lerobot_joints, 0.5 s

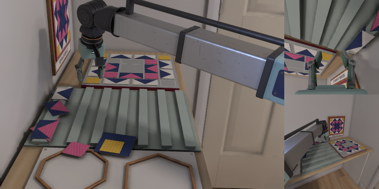R joints -4 95 189 188 -8 -82 30, 935 36 67, 24 -12 -96, 43 90 -1, 58. Torso joints 546. Base. Camera 141 730 510, 57 -70 -44, -76 -65 4
{"j1.pos": -4.4, "j2.pos": 94.8, "j3.pos": 188.6, "j4.pos": 188.0, "j5.pos": -8.1, "j6.pos": -81.7, "j7.pos": 29.8, "grip.pos": 60, "t1.pos": 546.2, "forward.pos": 0.0, "left.pos": 0.0, "turn_left.pos": 0.0}

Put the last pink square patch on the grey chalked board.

{"j1.pos": -12.1, "j2.pos": 95.5, "j3.pos": 144.3, "j4.pos": 143.7, "j5.pos": -4.6, "j6.pos": -81.0, "j7.pos": 16.8, "grip.pos": 60, "t1.pos": 546.2, "forward.pos": 0.0, "left.pos": 0.0, "turn_left.pos": 0.0}
